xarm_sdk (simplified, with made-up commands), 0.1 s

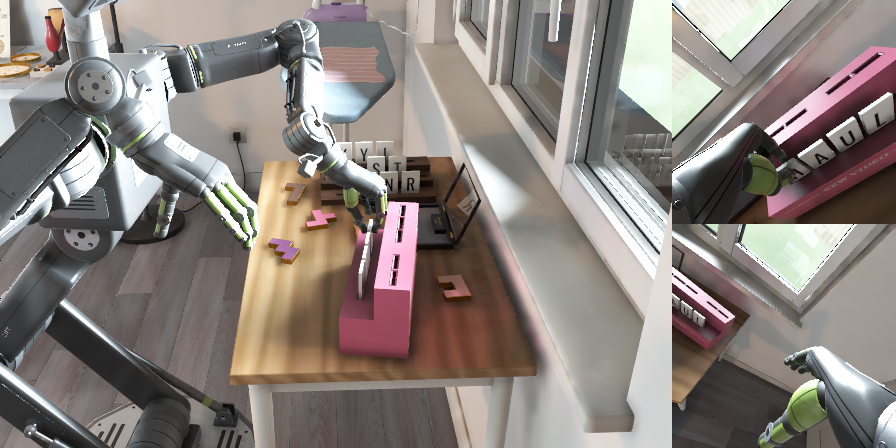R 317 -395 364, 0 0 -100, 100 0 0, 96, tips 15 -12 123, 21 106 124, 4 106 125, -13 107 122, -28 104 102. L 502 52 130, 10 0 -99, -99 4 -10, 0, tips 15 -39 124, 16 -57 125, 7 -44 70, -10 -41 62, -21 -39 57. Base. Camera 572 -1181 812, -10 87 -48, 99 10 -2
right.set_servo_cartesian([316.7, -395.4, 364.5, -179.8, -0.1, 90.0])
right.set_gripper_position(850)
right.move_thumb(15.0, -12.0, 123.1)
right.move_index(21.1, 105.7, 124.2)
right.move_middle(4.0, 106.3, 125.3)
right.move_ring(-12.5, 106.7, 121.6)
right.move_little(-28.1, 104.4, 102.2)
left.set_servo_cartesian([501.6, 52.0, 130.4, -174.3, 0.5, -92.4])
left.set_gripper_position(0)
left.move_thumb(15.1, -39.1, 124.3)
left.move_index(15.9, -57.4, 125.3)
left.move_middle(6.5, -44.1, 70.5)
left.move_ring(-10.2, -40.6, 62.5)
left.move_little(-21.0, -39.4, 56.7)
base.move(0.0, 0.0, 0.0)

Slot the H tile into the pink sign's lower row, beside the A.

right.set_servo_cartesian([316.7, -395.5, 364.4, -179.8, 0.0, 90.0])
left.set_servo_cartesian([500.4, 52.0, 131.3, -174.3, 0.5, -92.4])
left.move_thumb(15.1, -37.1, 124.3)
left.move_index(15.9, -59.4, 125.3)
left.move_middle(6.5, -43.9, 71.1)
left.move_ring(-10.5, -41.1, 63.0)
left.move_little(-20.5, -39.4, 56.7)
base.move(0.0, -0.1, 0.0)
